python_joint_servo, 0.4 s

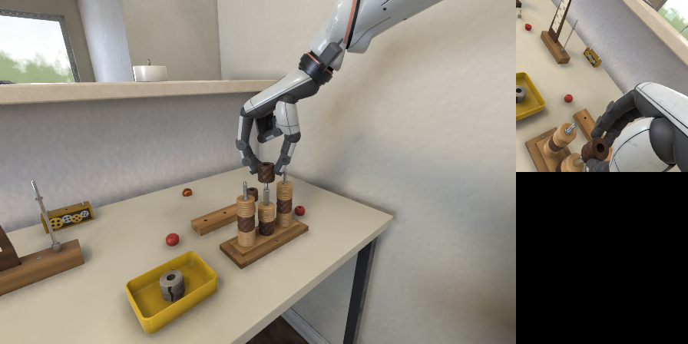R joints 20 -8 110 16 65 -79, 547 -53 189, 2 1 -100, 89 46 2, 29, tips 21 42 176, 34 92 178, 9 91 178, -15 61 79, -31 60 72. Torso joints 347. Base. Camera 186 276 360, 72 -60 -36, -65 -76 -1
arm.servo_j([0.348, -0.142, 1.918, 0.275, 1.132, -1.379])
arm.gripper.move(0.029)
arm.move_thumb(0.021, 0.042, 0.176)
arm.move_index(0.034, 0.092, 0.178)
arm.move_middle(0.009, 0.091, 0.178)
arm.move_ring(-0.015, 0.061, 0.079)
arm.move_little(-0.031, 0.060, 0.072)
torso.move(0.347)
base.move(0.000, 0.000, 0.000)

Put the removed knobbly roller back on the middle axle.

arm.servo_j([0.347, -0.136, 1.955, 0.306, 1.090, -1.395])
arm.gripper.move(0.014)
arm.move_thumb(0.022, 0.059, 0.171)
arm.move_index(0.033, 0.084, 0.176)
arm.move_middle(0.008, 0.083, 0.174)
arm.move_little(-0.030, 0.060, 0.072)
